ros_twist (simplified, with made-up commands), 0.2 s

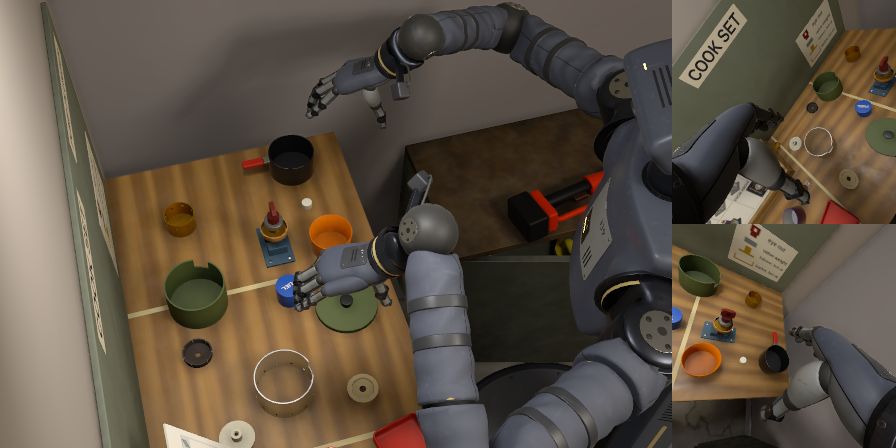R 533 -232 242, 0 0 -100, 100 0 0, 96, tips 16 -5 125, 24 124 115, 4 125 121, -15 126 113, -28 104 102. L 480 186 329, 0 0 -100, -100 0 0, 96, tips 15 12 123, 21 -106 124, 4 -106 125, -13 -107 122, -28 -104 102. Base. Camera 386 856 1425, 9 -58 -81, -99 -17 1

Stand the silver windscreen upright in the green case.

right_twist: {linear: {x: -0.001, y: 0.003, z: -0.001}, angular: {x: 0.00, y: 0.00, z: 0.00}}
right_gripper: {position: 0.096}
right_thumb: {thumb_x: 0.000, thumb_y: 0.000, thumb_z: 0.000}
right_index: {index_x: 0.000, index_y: 0.000, index_z: 0.000}
right_middle: {middle_x: 0.000, middle_y: 0.000, middle_z: 0.000}
right_ring: {ring_x: 0.000, ring_y: 0.000, ring_z: 0.000}
right_little: {little_x: 0.000, little_y: 0.000, little_z: 0.000}
left_twist: {linear: {x: 0.000, y: 0.000, z: 0.000}, angular: {x: 0.00, y: 0.00, z: 0.00}}
left_gripper: {position: 0.096}
left_thumb: {thumb_x: 0.000, thumb_y: 0.000, thumb_z: 0.000}
left_index: {index_x: 0.000, index_y: 0.000, index_z: 0.000}
left_middle: {middle_x: 0.000, middle_y: 0.000, middle_z: 0.000}
left_ring: {ring_x: 0.000, ring_y: 0.000, ring_z: 0.000}
left_little: {little_x: 0.000, little_y: 0.000, little_z: 0.000}
cmd_vel: {linear: {x: 0.102, y: 0.005}, angular: {z: 0.53}}
